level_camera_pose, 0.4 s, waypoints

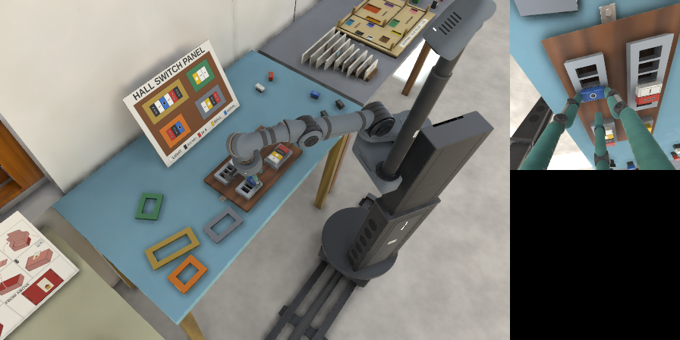R 14 1216 812, 17 96 22, -98 13 18, 51. Base. Camera 2219, 1 82 57, 100 -1 0
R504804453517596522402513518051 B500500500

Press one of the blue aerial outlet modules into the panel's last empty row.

R504804453519596523403515518048
